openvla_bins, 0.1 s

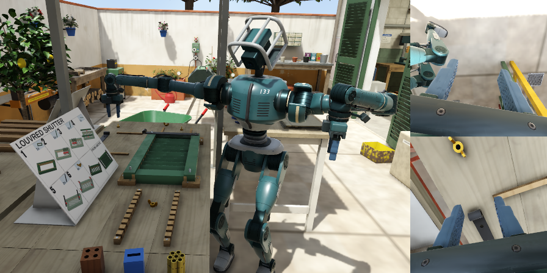R -529 -123 1687, -2 94 34, 99 7 -14, 45. L 439 58 1009, -3 94 34, -29 32 -90, 58. Base. Camera 569, 3 -94 -34

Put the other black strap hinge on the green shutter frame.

128 128 128 128 128 128 103 128 128 128 128 128 128 135 122 124 136
